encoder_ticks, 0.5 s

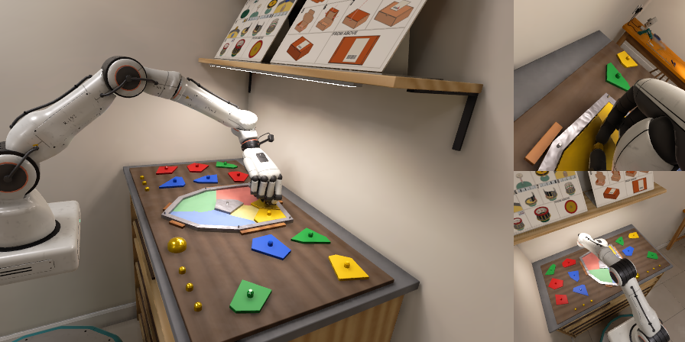R joints -7 43 72 -66 84 82, 753 -64 25, 0 -4 -100, 11 -99 4, 2, tips 24 49 154, 26 80 156, 9 64 89, -14 60 80, -31 59 72. Torso joints 462. Base. Camera 254 -886 482, 46 83 -33, 89 -45 9
1972,2543,2866,1293,3005,2986,2,24,49,154,26,80,156,9,64,89,-14,60,80,-31,59,72,462,0,0,2048

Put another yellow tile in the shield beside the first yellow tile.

1974,2546,2865,1293,3002,2993,1,24,49,155,26,80,156,9,64,89,-14,60,79,-30,59,72,462,0,0,2048
